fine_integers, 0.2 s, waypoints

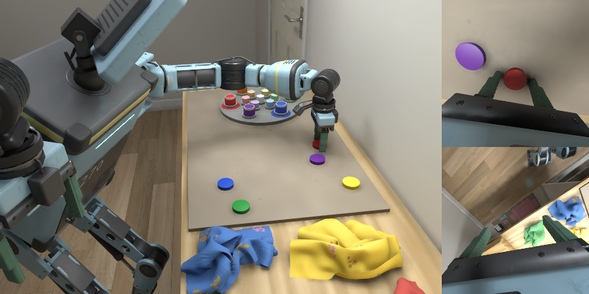R 342 -403 1125, 0 0 -100, 0 100 0, 110. L 631 422 825, 0 0 -100, -33 94 0, 60. Base. Camera 700 -668 1484, -30 79 -53, 95 32 -6
34207,-40311,112508,-3,31412,1,11000,63125,42226,82503,-5317,30957,30,5990,0,0,0

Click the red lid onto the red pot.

34152,-40223,112528,-8,31413,1,11000,63120,42226,82521,-5323,30955,31,928,20,-43,-5
